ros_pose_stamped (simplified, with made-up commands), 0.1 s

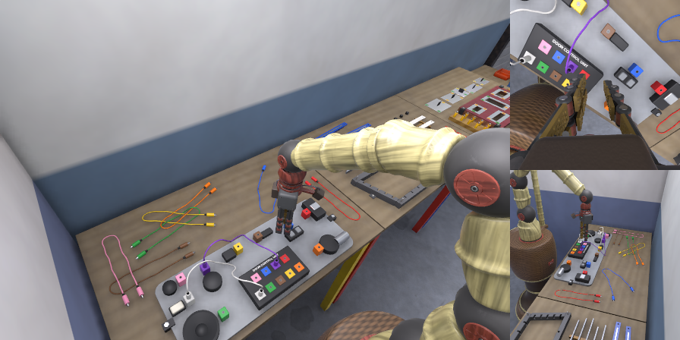R 469 83 1004, -4 -2 -100, 82 -58 -2, 28. Base. Camera 31 411 1755, 64 -31 -70, -38 -92 6
pose: {position: {x: 0.4692, y: 0.0830, z: 1.0042}, orientation: {x: 0.888, y: 0.459, z: -0.024, w: 0.001}}
gripper: {position: 0.0282}
base: {forward: 0.0000, left: 0.0000, turn_left: 0.000}

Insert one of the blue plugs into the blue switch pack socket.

pose: {position: {x: 0.5234, y: 0.0476, z: 1.0043}, orientation: {x: 0.840, y: 0.542, z: -0.020, w: 0.011}}
base: {forward: 0.0002, left: 0.0000, turn_left: 0.000}
